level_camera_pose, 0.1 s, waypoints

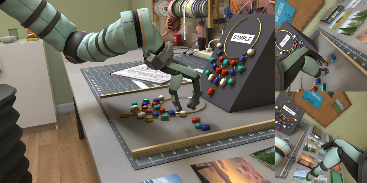R 23 -39 451, 0 100 0, 100 0 -10, 81, tips 13 -10 103, 18 89 104, 3 90 105. L 91 225 585, 0 100 0, -94 0 -34, 19, tips 13 -23 104, 18 -55 105, 3 -55 105. Camera 286, -2 30 95, 100 7 0
R506490363500600500600500490081t500500500i500500500m500500500 L523556396500600500406500466019t500500500i500500500m500500500

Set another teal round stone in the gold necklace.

L526557394500600500416500446018t500499500
